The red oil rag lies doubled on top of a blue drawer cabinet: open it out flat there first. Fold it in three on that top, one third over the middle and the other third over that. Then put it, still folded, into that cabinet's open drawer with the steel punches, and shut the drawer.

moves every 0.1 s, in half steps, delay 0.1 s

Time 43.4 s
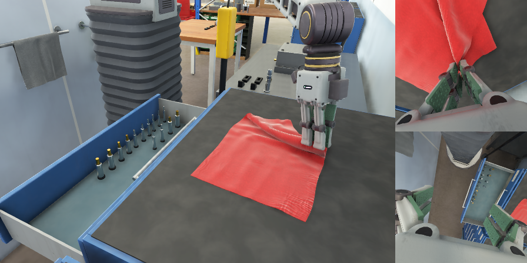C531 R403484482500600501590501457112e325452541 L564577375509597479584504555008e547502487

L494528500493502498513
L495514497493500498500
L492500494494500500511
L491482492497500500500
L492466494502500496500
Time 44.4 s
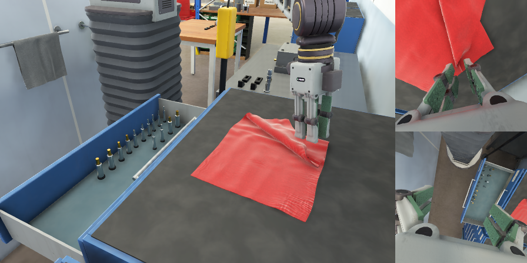C531 R403484482500600501590501457112e325452541 L562571380511598486585498553024e548501488

L496502616530502522500
L495508609526502520500
L494516599522502518500
L494524586516502512500
L496532573509500508500
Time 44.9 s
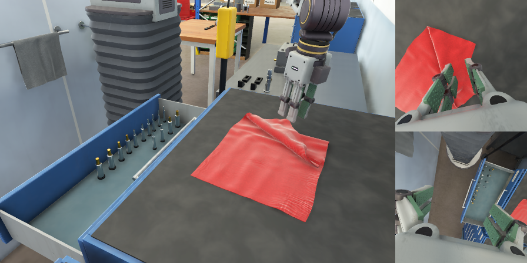C531 R403484483500600501590501457112e326452541 L561574408495600509586500551028e559498501

L498532558
L499526544
L499512525
hold
hold
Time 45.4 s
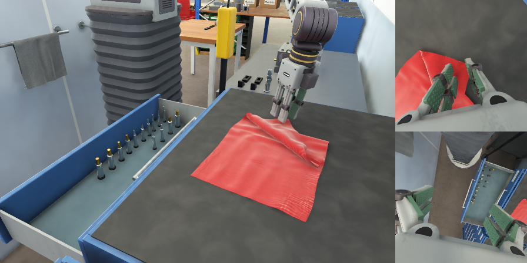C531 R403484483500600501590501457112e325452541 L561581419493599511586500551028e564495510

hold
hold
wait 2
L500498506501496501500
L498500510504492502500
L497502511505490503500
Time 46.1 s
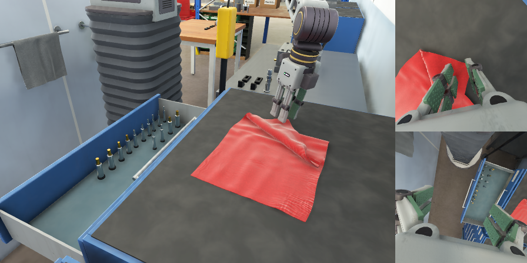C531 R403484483500600501590501457112e326452541 L561581419492599512585500552028e564495510

L498500510505488503500
L498500510505488503500
L499500511504490504500
L498500513504490504500
L497500511505490503500
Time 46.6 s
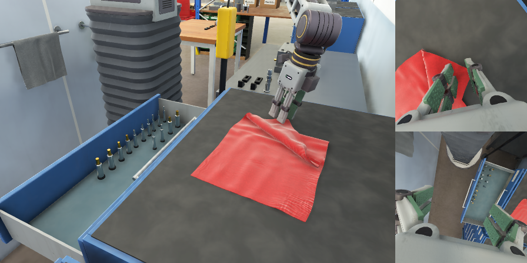C531 R403484482500600501590501457112e325452541 L560583421488598516580500561028e564495509

L498504507
L498506504500496500500
L498506504
L500506503
L500506503
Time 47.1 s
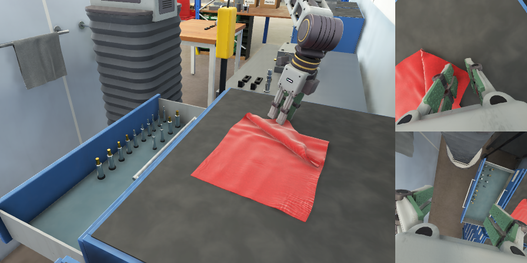C531 R403484482500600501590501457112e325452541 L560585422485597517576500565028e563496508

L498496504
hold
hold
hold
hold
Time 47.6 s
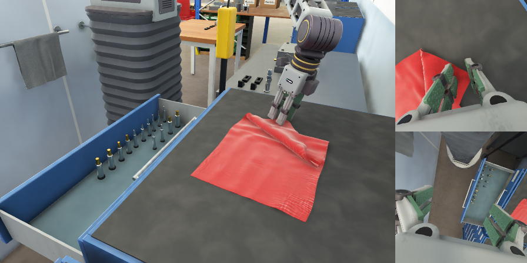C531 R403484482500600501590501457112e326452541 L560585422486597517576500565028e563496508

hold
L500498503
L499502501500500500494
hold
L494502500500502500490
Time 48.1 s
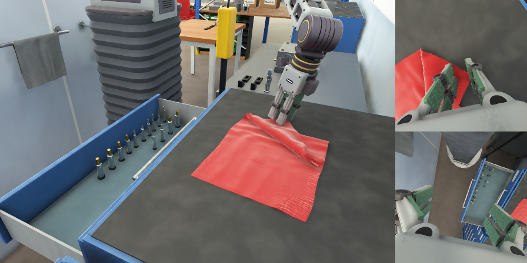C531 R403484483500600501590501457112e326452541 L560585422486597517576500565028e563496508

L493502498
L492500497500500500492
L493500498
L492500500500500503497
L492500500
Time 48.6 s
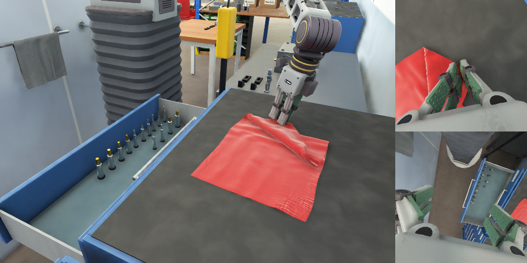C531 R403484482500600501590501457112e326452541 L559585421486598517576500565010e563496507

L492500500500500500495
L492500500
L493500498
hold
L497500503
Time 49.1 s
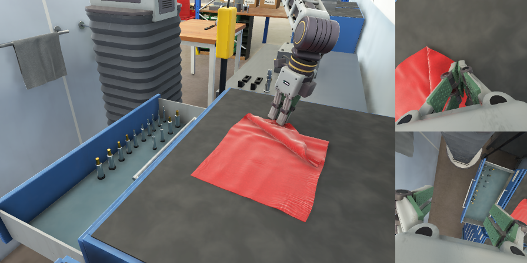C531 R403484483500600501590501457112e326452541 L558585420486598517576500565002e562497506

hold
hold
L491480502496502487500
L484458501491504475500
L472432493489508475500
L460422485488512484500
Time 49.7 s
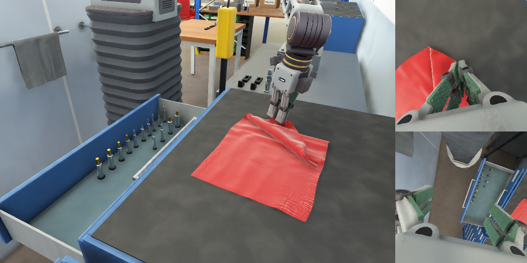C531 R403484482499600501590501457112e326452541 L556582419495599514577495564002e564495509

L442428474486516494500
L428446465486520502500
L420472456490522506500
L418496453493524507500
L420522456494524503500
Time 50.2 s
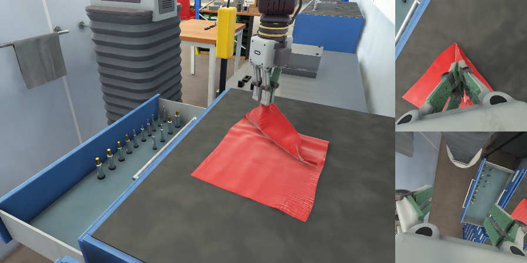C531 R403484483500600501590501457112e326452541 L540567411501600503586498552002e563495507

L429540462497520500500
L443552473499516501500
L461554481499512501500
L478548490497506500500
L486540496499504499517
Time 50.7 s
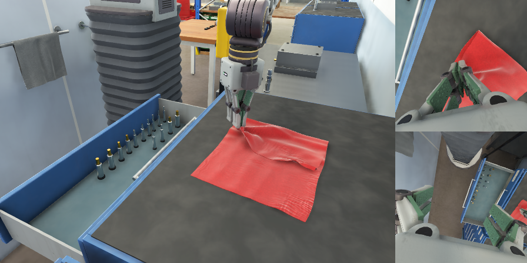C531 R403484482500600501590501457112e326452541 L524578401499600501593500536002e555501496

L489520499
L486504499500500500519
L479500497499500501500
L469502495
L458500492e477508477
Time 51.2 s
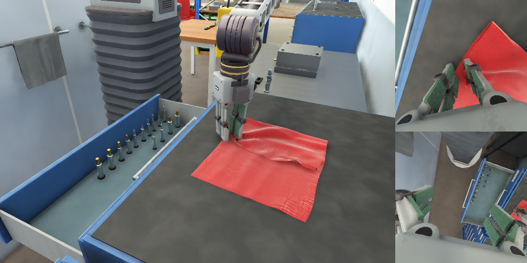C531 R403484483500600501590501457112e326452541 L520585399499600501594500535024e552504493

L448494490e472508471
L454472490e477502477
L469450495e485496484
L484440501
L496450504
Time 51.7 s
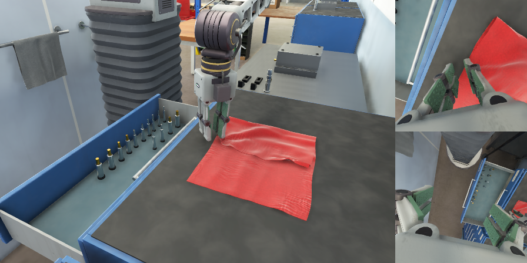C531 R403484482500600501590501457112e326452541 L509580396499600500594500535024e548504488

L501470504
hold
hold
hold
hold
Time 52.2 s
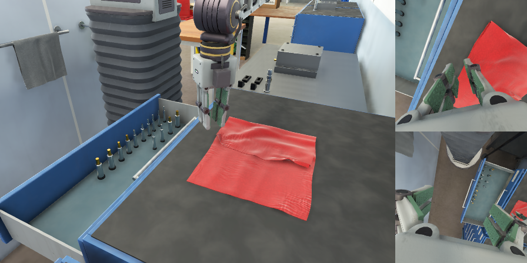C531 R403484483500600501590501457112e326452541 L509574396499600500594501535024e549503489

hold
L498494491496490496500
L494494476491478490503
L488492460485464486500
L487492450481454482500
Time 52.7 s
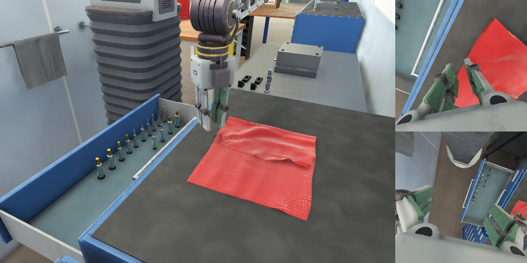C531 R403484483500600501590501457112e326452541 L508574393503600497591499542025e547503487

L488490441479448479500
L487490437476444479500
L485494433474442477500
L484500431477446477500e401510441
L485510435481460482503
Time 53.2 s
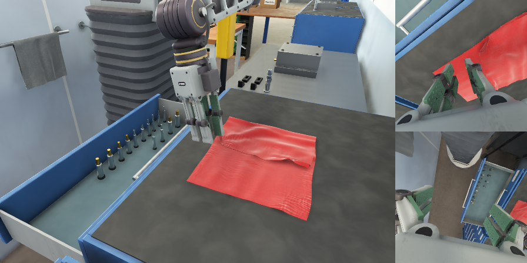C531 R403484482500600501590501457112e326452541 L505573377525596486560496580027e533506477

L486518443487474488500
L491524457492486494500
L493522468
L498514483
L497504497499500499500
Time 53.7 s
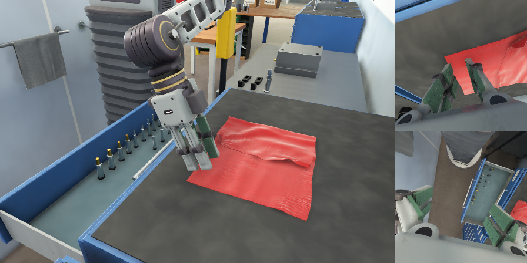C531 R403484482500600501590501457112e326452541 L502579362537592484540500591030e512509467

hold
hold
hold
hold
L500498506
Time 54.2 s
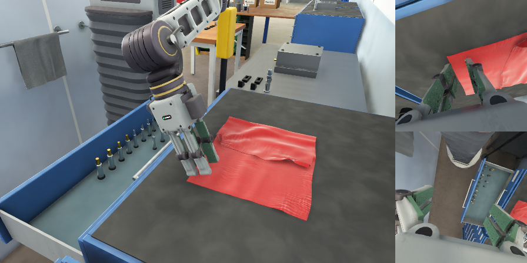C531 R403484483500600501590501457112e326452541 L502580361537591484540500591030e509510466

L500502506500502503500
L500504506501502504500
L500502506503502506500
L500502506501502504500
L500504506501502504500
